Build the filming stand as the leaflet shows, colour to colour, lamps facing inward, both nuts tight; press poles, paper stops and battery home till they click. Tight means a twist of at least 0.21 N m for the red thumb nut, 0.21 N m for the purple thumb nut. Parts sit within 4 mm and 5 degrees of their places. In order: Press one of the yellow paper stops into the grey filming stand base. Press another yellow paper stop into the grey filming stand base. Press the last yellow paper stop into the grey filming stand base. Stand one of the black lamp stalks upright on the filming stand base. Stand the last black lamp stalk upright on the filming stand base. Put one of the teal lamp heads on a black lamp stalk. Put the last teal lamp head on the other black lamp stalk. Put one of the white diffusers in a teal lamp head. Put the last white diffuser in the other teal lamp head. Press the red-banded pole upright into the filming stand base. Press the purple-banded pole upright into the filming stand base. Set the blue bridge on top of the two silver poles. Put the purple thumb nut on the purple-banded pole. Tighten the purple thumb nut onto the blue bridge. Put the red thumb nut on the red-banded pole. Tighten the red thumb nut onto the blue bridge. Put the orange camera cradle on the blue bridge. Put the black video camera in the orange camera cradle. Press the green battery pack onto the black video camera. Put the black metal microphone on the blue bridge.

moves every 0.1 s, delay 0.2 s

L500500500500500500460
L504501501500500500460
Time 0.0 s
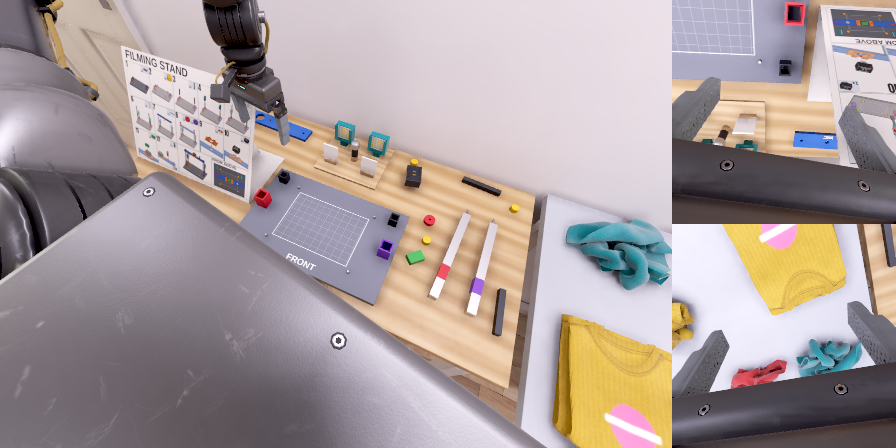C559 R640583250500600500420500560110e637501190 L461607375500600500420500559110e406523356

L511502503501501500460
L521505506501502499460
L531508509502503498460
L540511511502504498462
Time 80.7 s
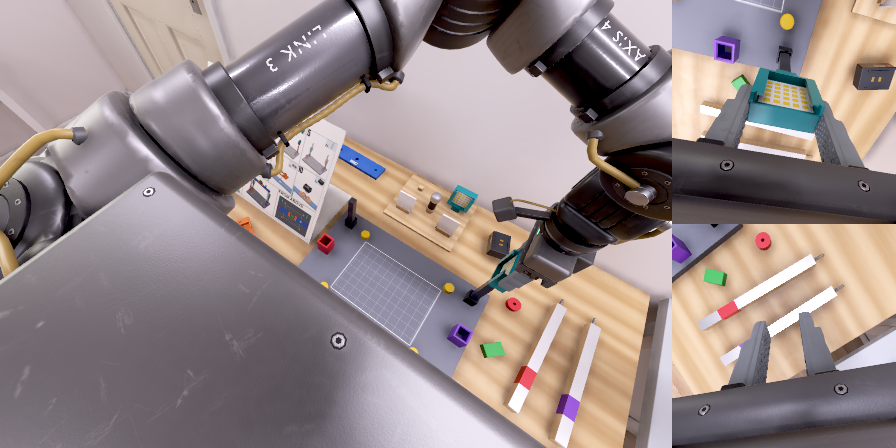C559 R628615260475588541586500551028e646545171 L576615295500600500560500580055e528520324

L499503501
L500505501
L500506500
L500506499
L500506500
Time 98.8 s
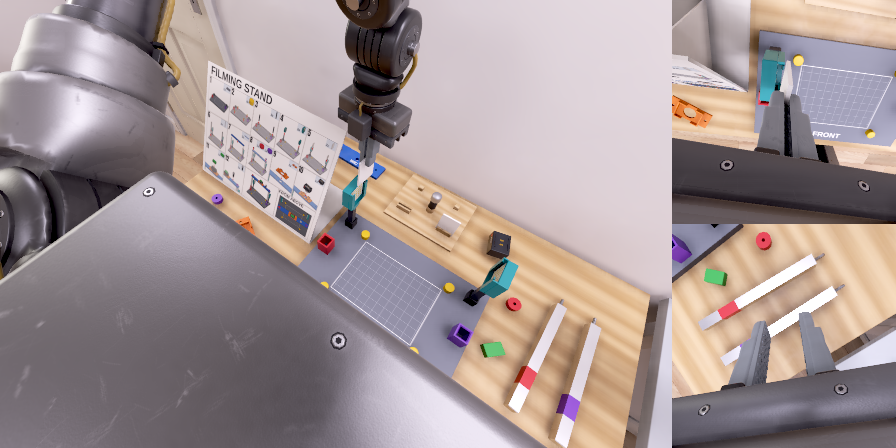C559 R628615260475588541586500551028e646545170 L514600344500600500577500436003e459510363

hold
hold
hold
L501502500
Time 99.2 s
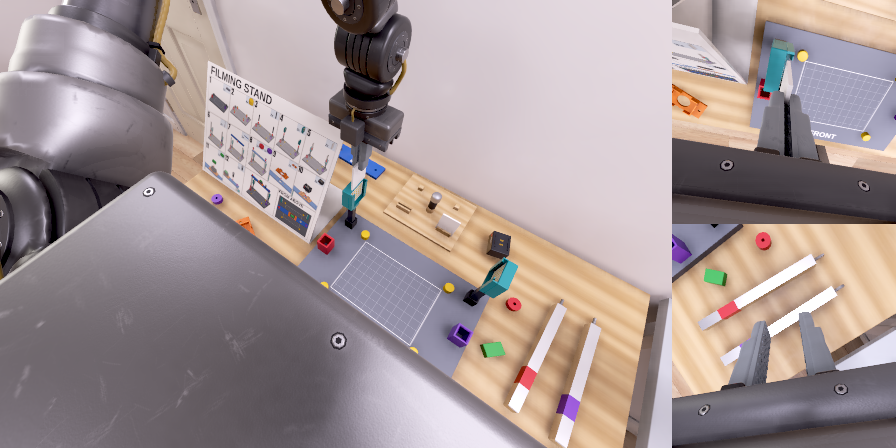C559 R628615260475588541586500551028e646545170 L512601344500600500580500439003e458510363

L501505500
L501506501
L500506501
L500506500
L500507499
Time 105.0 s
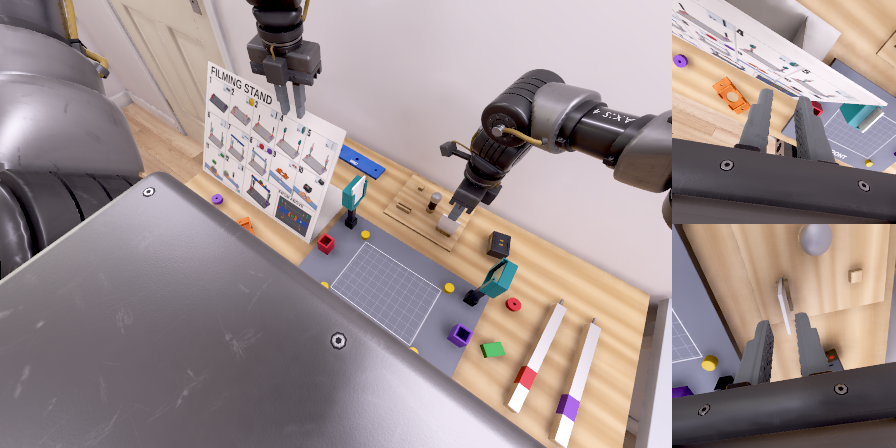C559 R571639341499600500561500579022e591547287 L480592370500600501594500466022e421510358

R500519500
R499516500
R500511500500500499478
hold
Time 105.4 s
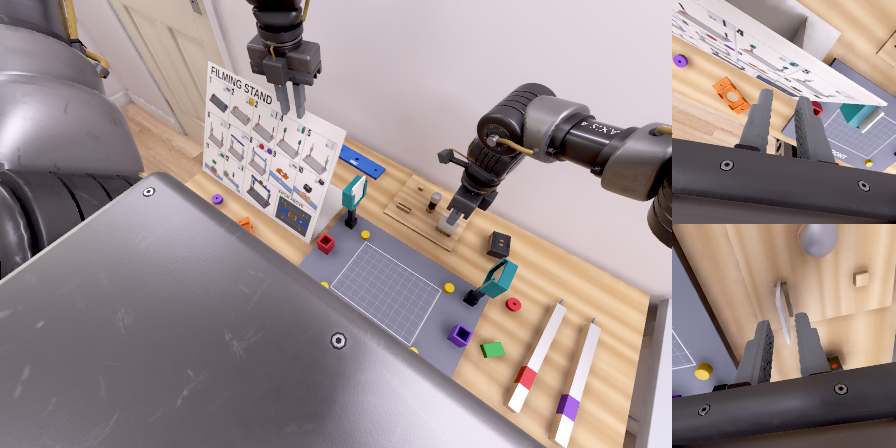C559 R571646341499600500561500579022e589552288 L480592370500600501594500466022e421510358

hold
hold
R500499500
hold
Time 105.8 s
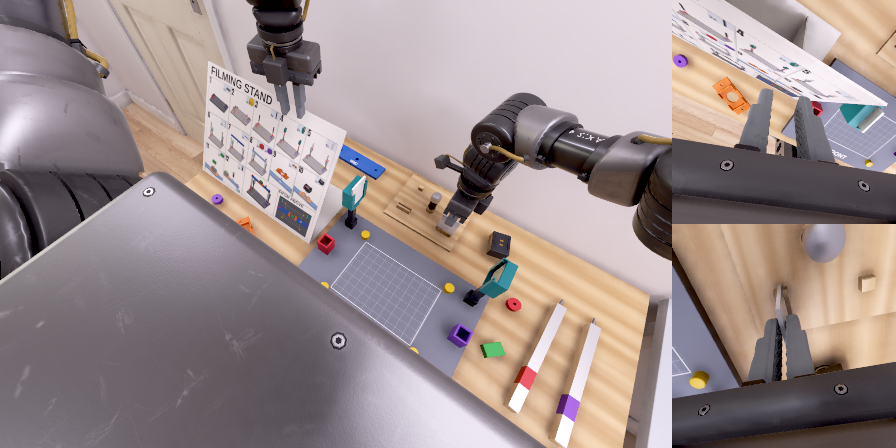C559 R571648341500600500561500579003e589553288 L480592370500600501594500466022e421510358

hold
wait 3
R500494500
R500486499500501500500
R501477499500506500500
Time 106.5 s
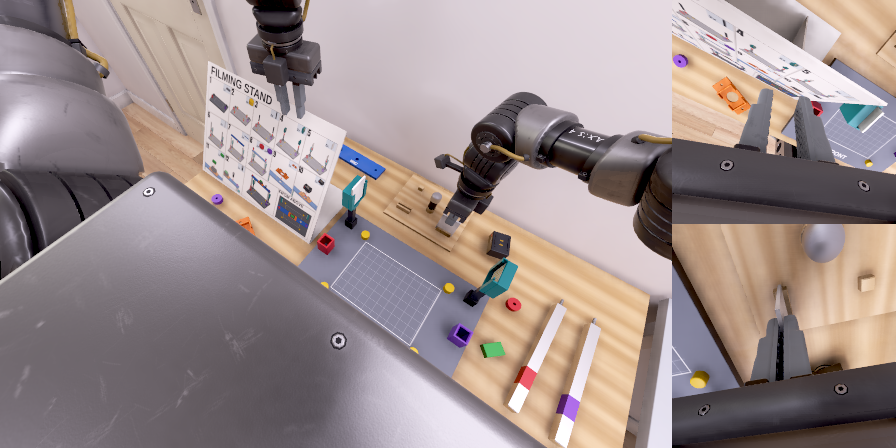C559 R571647341500600500561500579003e589552288 L480592370500600501594500466022e421510358

R501471497500513501500
R500461492500522501500
R501455485500529500500e518466490
R502452477499534500500e521455485
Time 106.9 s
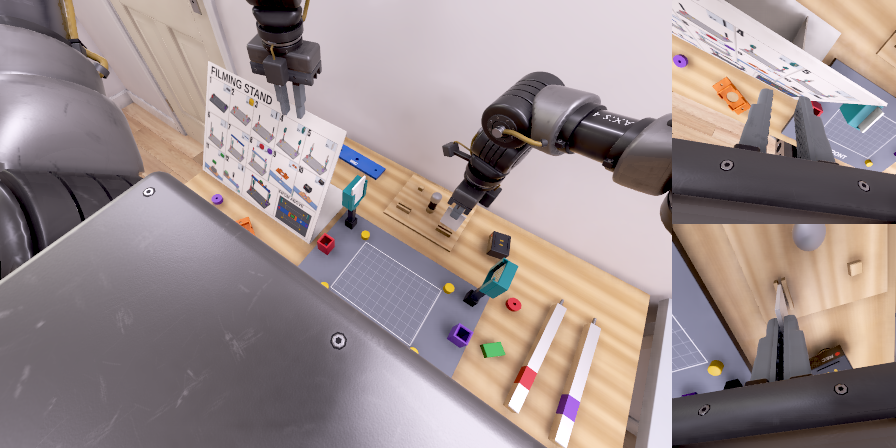C559 R571636339500600500573500568003e593545286 L480592370500600501594500466022e421510358

R502453470499536500500e522452481
R502456464499537500500e524456477
R503460460499537500500e524461475
R503464457499537501500e523461472
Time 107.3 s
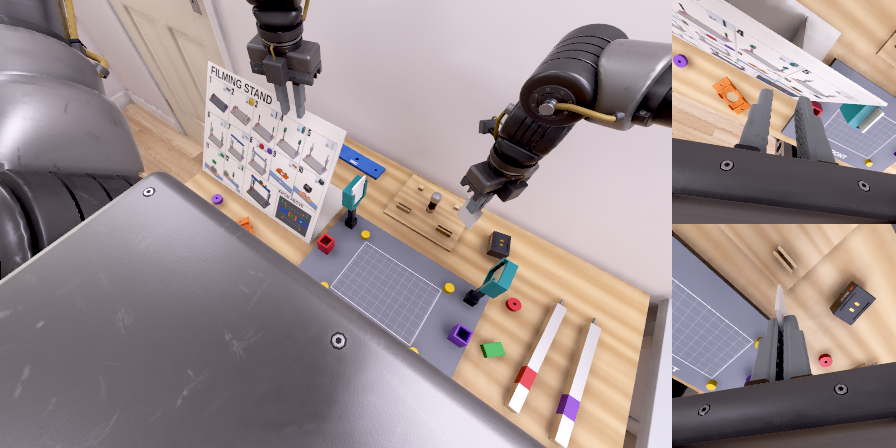C559 R572619330500600501595499532003e600532281 L480592370500600501594500466022e421510358

R503466455499536501500e522464470
R503469454499535500500e519466469
R503473455499534500500e518472470
R503483460499530500500e517483475
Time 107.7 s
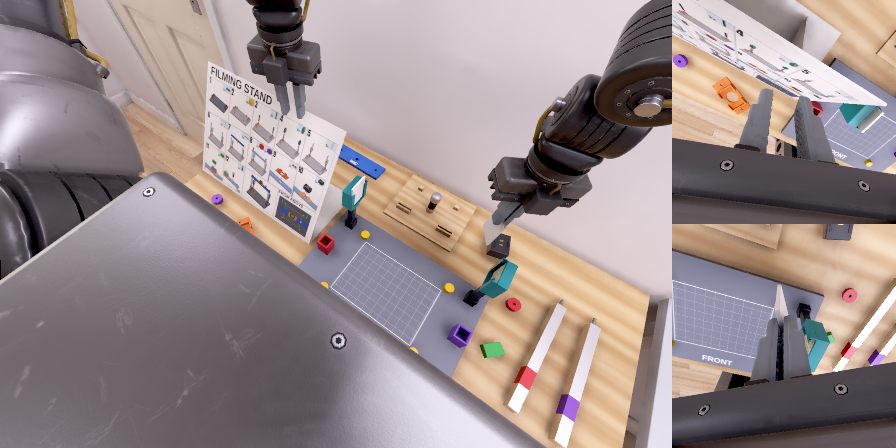C559 R573605313500600501598500481003e609516270 L480592370500600501594500466022e421510358

R502494468499523501500e516495482
R502504479499517501500
R501509489499511500500
R500508496499506500500
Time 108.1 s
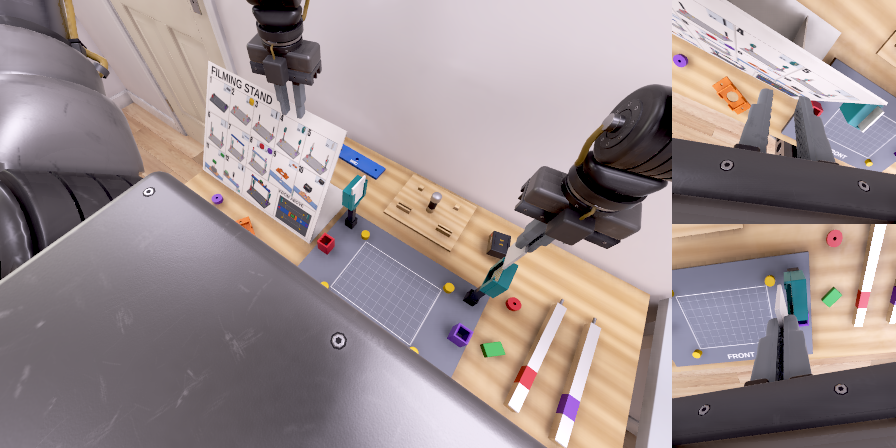C559 R574599298500600500584500446003e616508260 L480592370500600501594500466022e421510358

hold
hold
hold
R500500500
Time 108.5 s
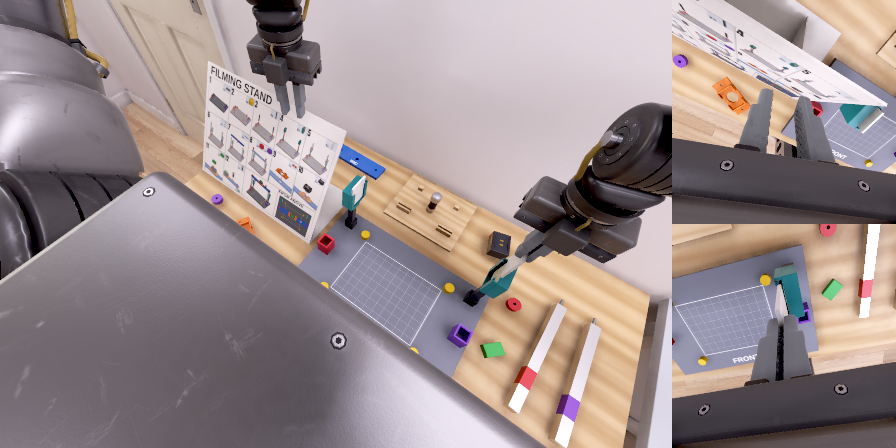C559 R574601297500600500580500439003e618510259 L480592370500600501594500466022e421510358

R500502500
R499505500
R499506500
R499506500
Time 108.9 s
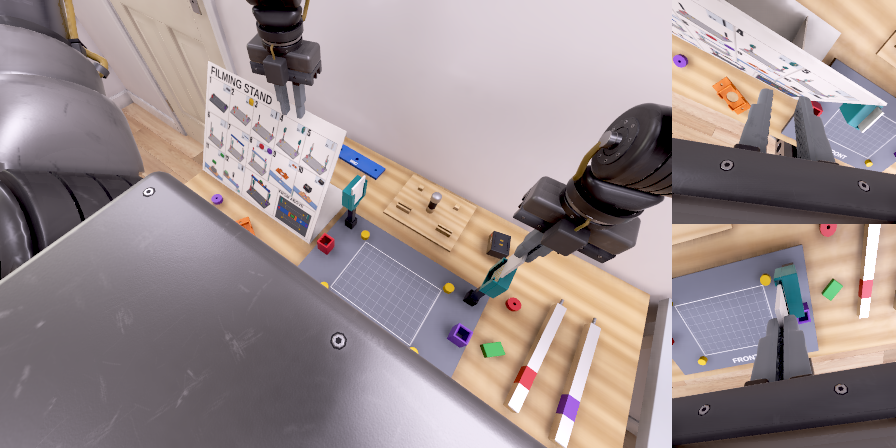C559 R574602297500600500580500439003e618510259 L480592370500600501594500466022e421510358

R500506500501500500500
R500506499
R500506499
R500506500
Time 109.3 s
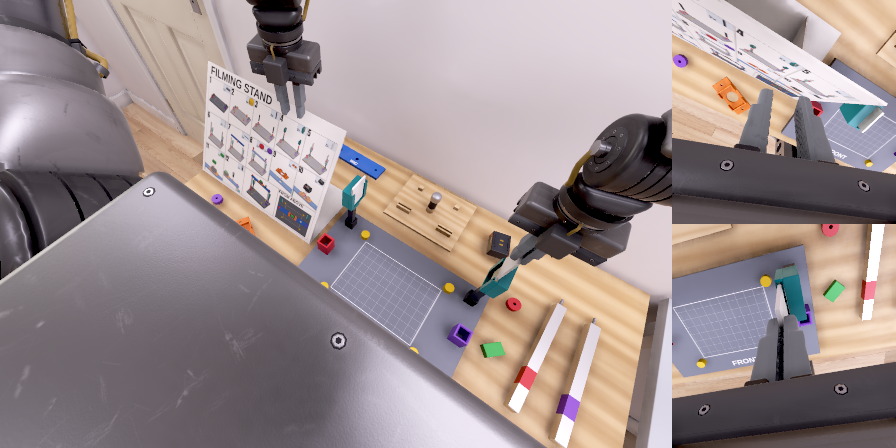C559 R574604297500600500580500439003e618512260 L480592370500600501594500466022e421510358

R500506500
R501506499
R501506499
R500506500
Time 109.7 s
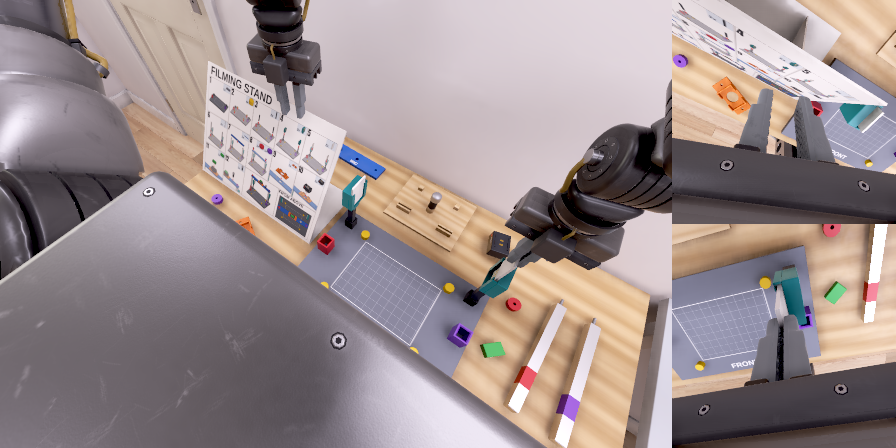C559 R574607297500600500580500439003e618514261 L480592370500600501594500466022e421510358

R500506500
R500506500
R500506500
R500506500
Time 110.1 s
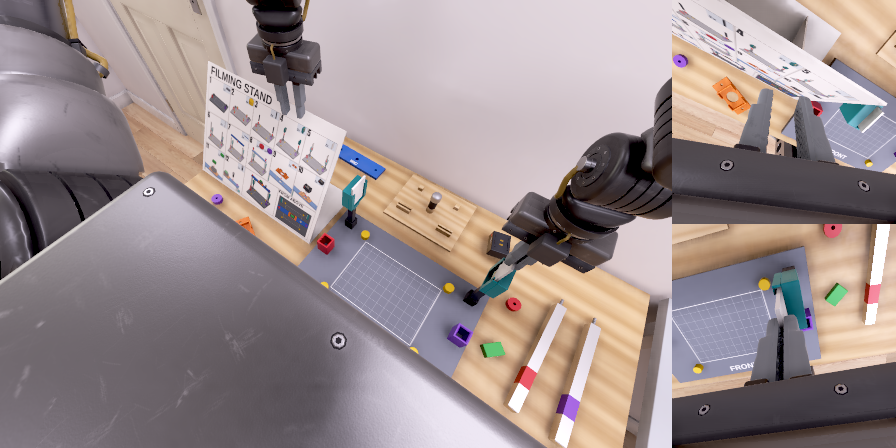C559 R574610297500600500580500440003e619517262 L480592370500600501594500466022e421510358

R500506500
R500506500
R500506499
R500506499
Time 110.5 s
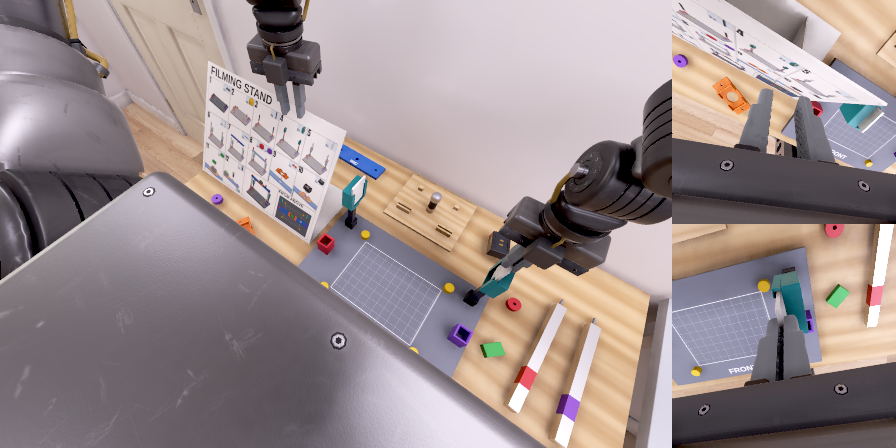C559 R574612297500600500580500440003e619518262 L480592370500600501594500466022e421510358

R500506499
R500506500
R500506500
R500505500
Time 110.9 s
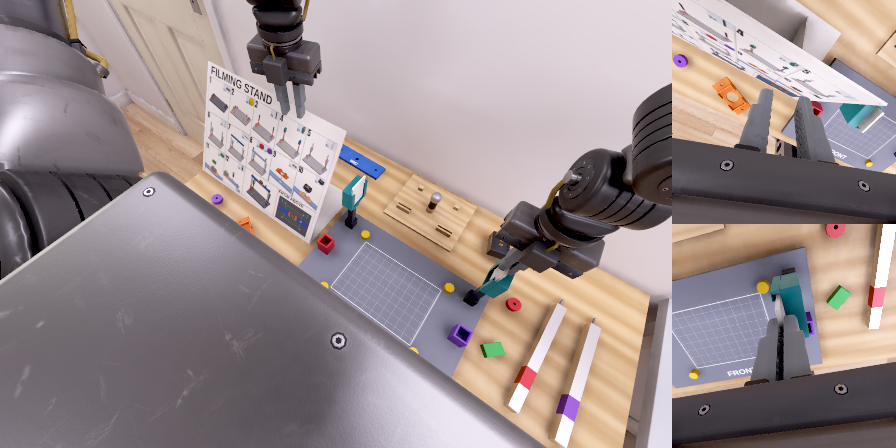C559 R574614296500600500580500440003e619520263 L480592370500600501594500466022e421510358

R500505500
R500506500
R500505500
R500503500
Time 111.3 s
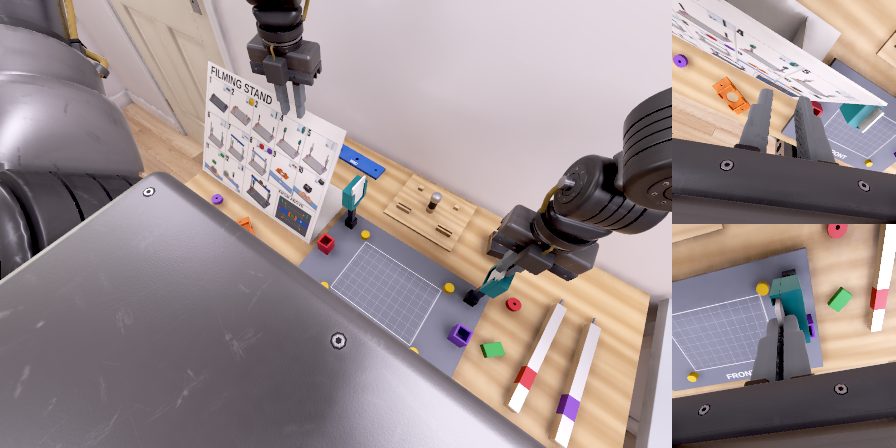C559 R574617297500600500580500440003e619522264 L480592370500600501594500466022e421510358

R500500500
hold
R501500500
hold
hold
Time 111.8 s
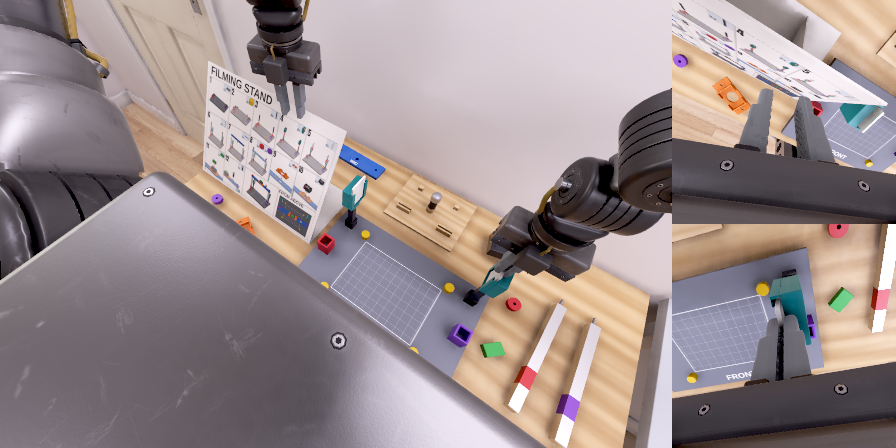C559 R574617297500600500580500440003e619522264 L480592370500600501594500466022e421510358

hold
R500500500500500500519
hold
hold
hold
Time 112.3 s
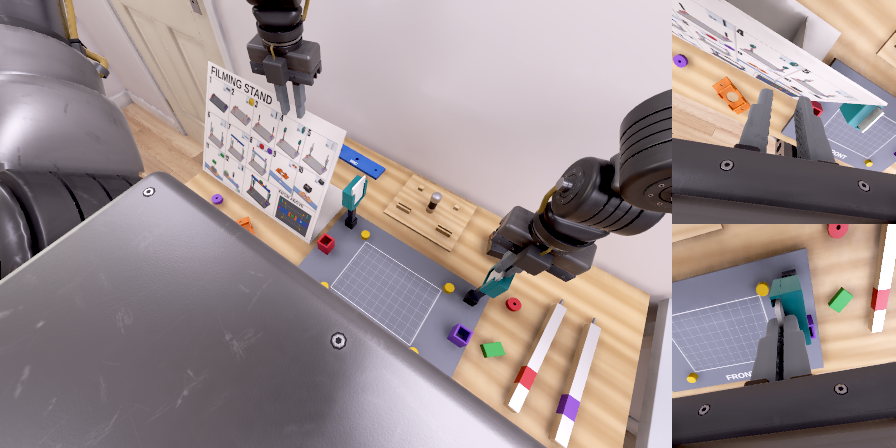C559 R574617297500600500580500440003e619522264 L480592370500600501594500466022e421510358

hold
hold
R500497499
R500491499
R501485499
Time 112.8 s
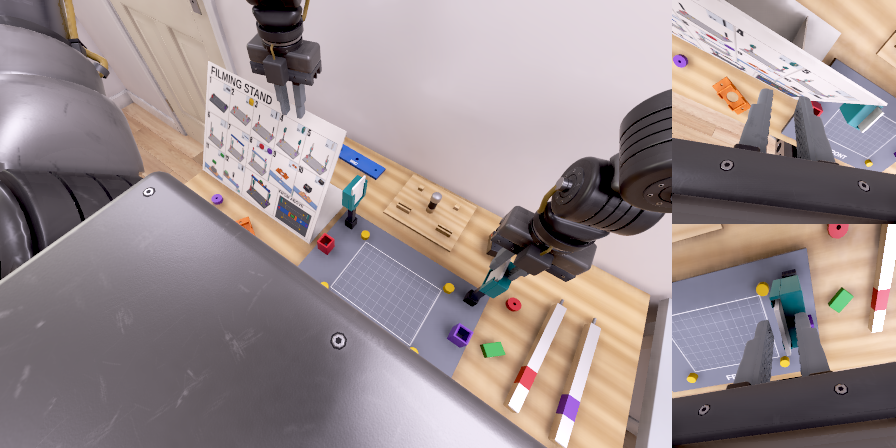C559 R574617297500600500580500440022e619522264 L480592370500600501594500466022e421510358

R503480496498500501500
R507481490496500503500
R514492481494501504500
R520506473493501505500
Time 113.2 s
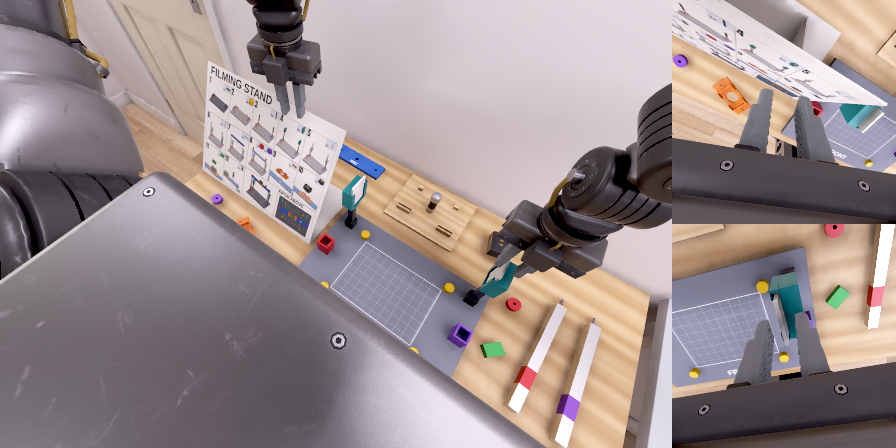C559 R574612296499600500580500440022e620519262 L480592370500600501594500466022e421510358

R526519466492502506500
R528527463491502507500
R528533462490502508500e527526472
R526534464490502508512
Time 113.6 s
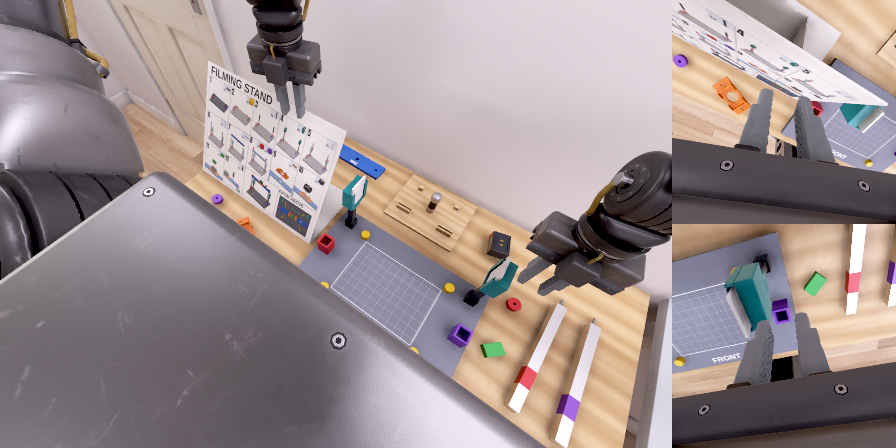C559 R582613286492599491579500438022e628521253 L480592370500600501594500466022e421510358

R525537467490502508500
R523539469490502508500
R520544472490502508500
R515544477491502507500
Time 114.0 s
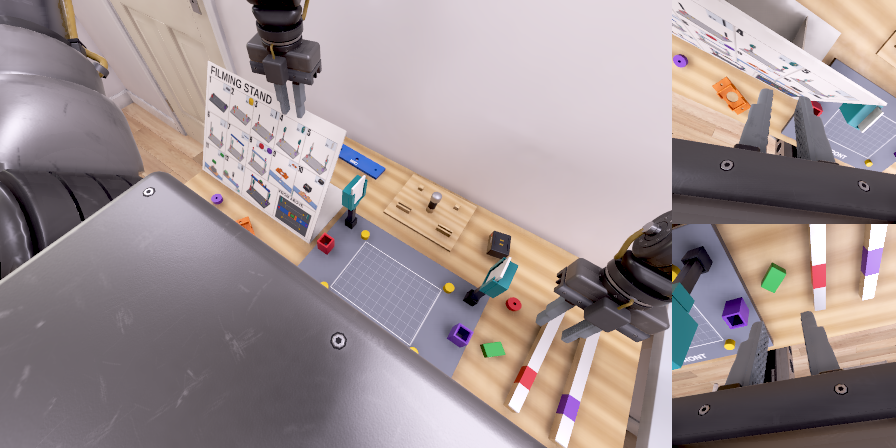C559 R592626272481595477577500436034e638532243 L480591370500600501594500466022e421510358

R510540485492502506500
R505533491494501505500
R502523496496501503500
R501515498498500501500
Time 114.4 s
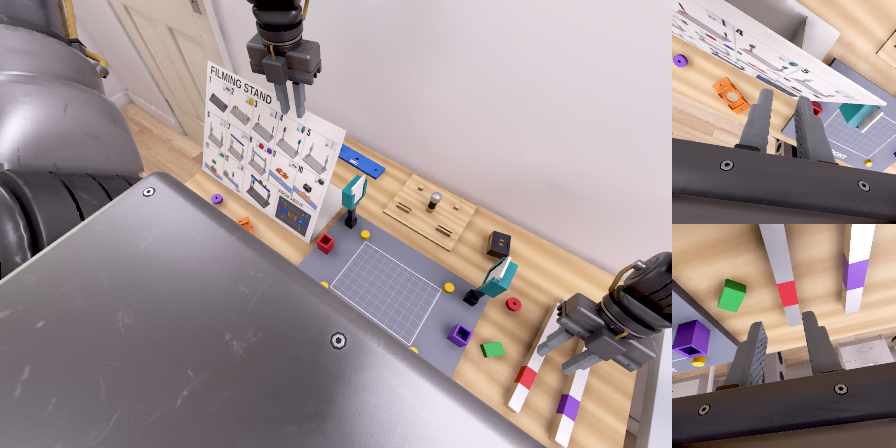C559 R599644262470589466575500434034e641547239 L480591370500600501594500466022e421510358

R500507500
R500502500500500500500
hold
hold
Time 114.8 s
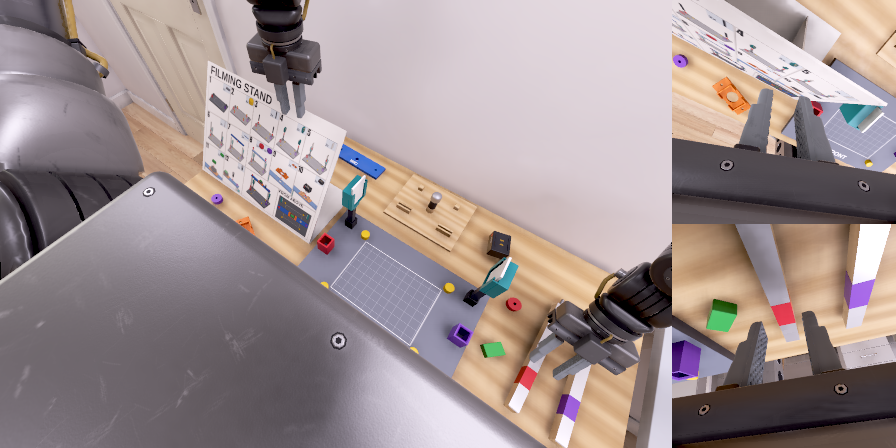C559 R599651261467587462575500434034e640552241 L480591370500600501594500466022e421510358

R499506500
R499513500
R499520500e496512506
R500522500e496513505
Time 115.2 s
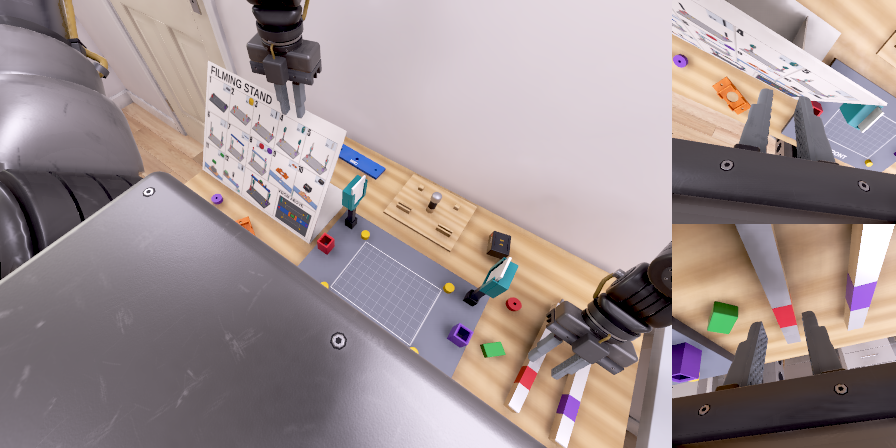C559 R599652261467587463574500433034e640553241 L480591370500600501594500466022e421510358

R500519500e496510504
R500513499500501500466
R500505501
R500502500
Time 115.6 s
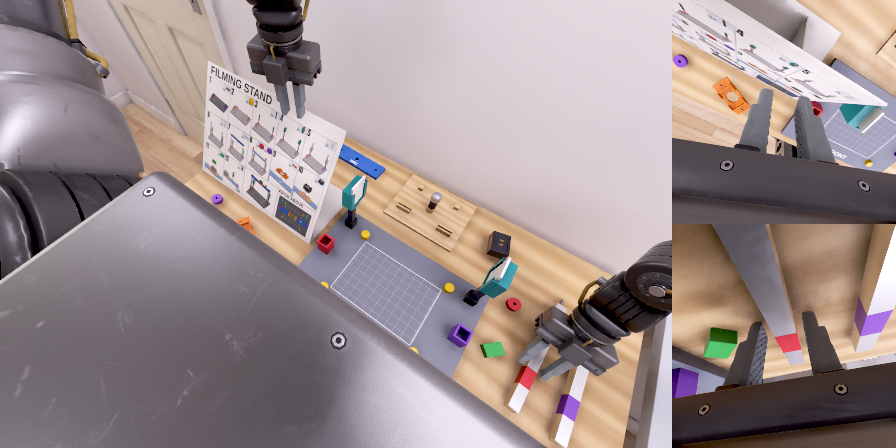C559 R599661261467587463574500433034e638559244 L480592370500600501594500466022e421511358

hold
R500499500
hold
hold
hold
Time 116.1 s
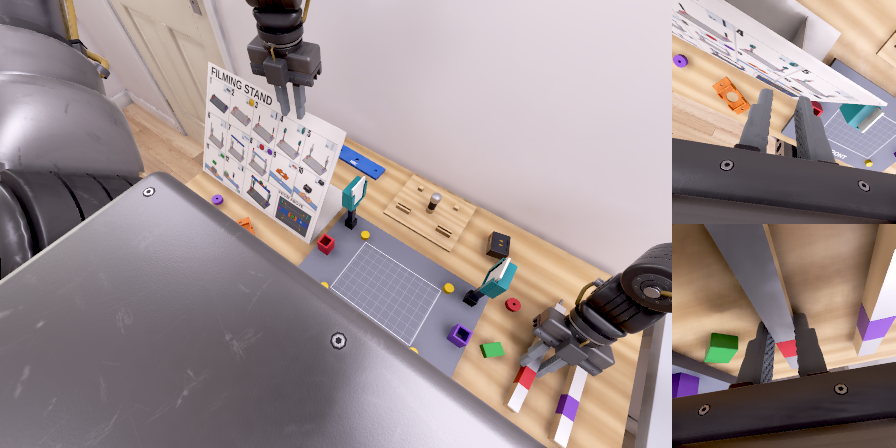C559 R599662261466587463574500433019e638559244 L480592370500600501594500466022e421511358

hold
R500492500
R500484500501499500500
R499475500505496500500
R496468500509493501500
R492460500512491502500
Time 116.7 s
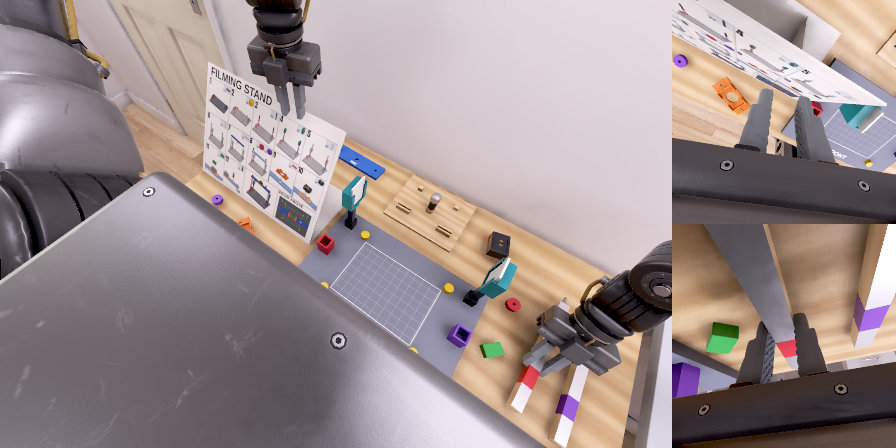C559 R599658261467587463575501434019e639557243 L480592370500600501594500466022e421511358

R487454501515489502500
R480453503516488502500
R474454505516488502500e504468484
R469458508516488502500
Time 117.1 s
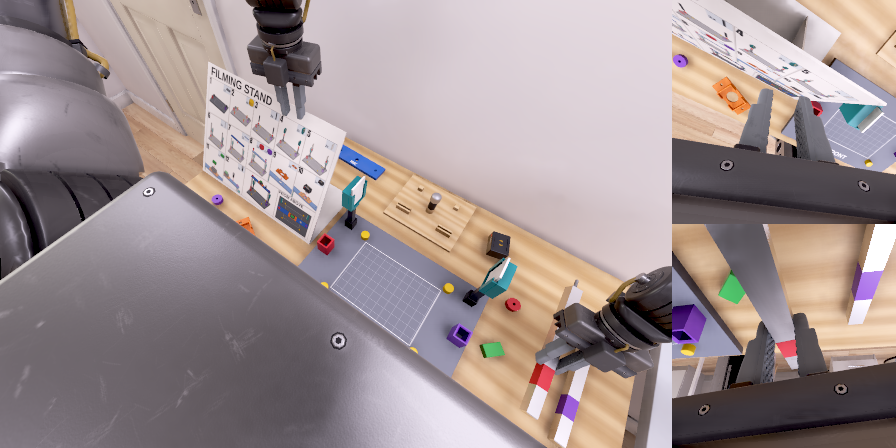C559 R595641261470592476583513446019e643546234 L480592370500600501594500466022e421511358

R464461510516487502500
R460466513517487502500
R457470515517488502500
R455475518516488502500
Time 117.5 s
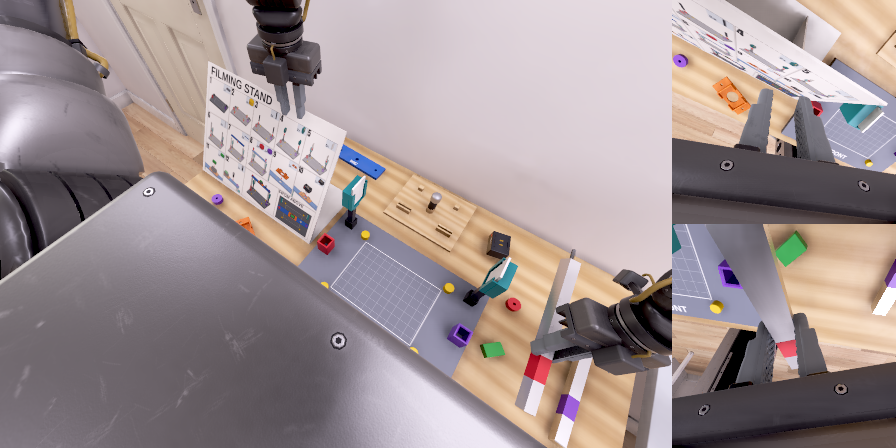C559 R582624265471595492591525466019e644535230 L480592370500600501594500466022e421510358

R455478520516488502500e485488527
R453481522517488502500e483488531
R453484524517488503500e480493533
R454486526517487502500
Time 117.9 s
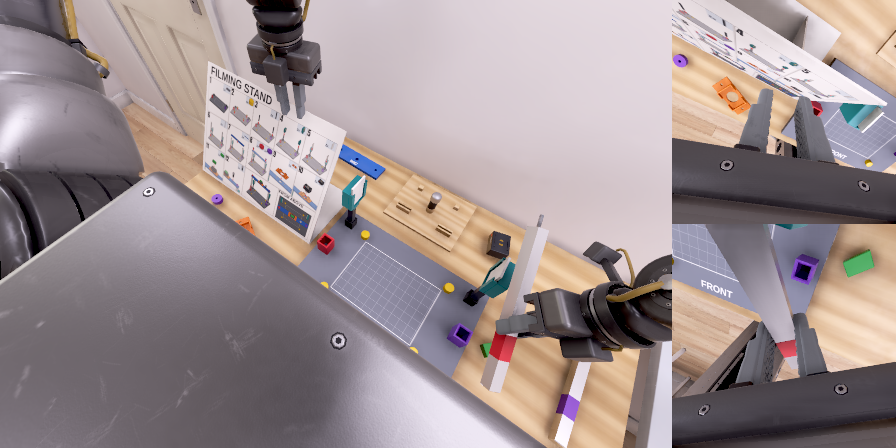C559 R564614272468594509594533489019e639529239 L480592370500600501594500466022e421510358

R455489527517487502500
R455490530517488502500
R455492532517488502500
R456493534517488502500e475512532
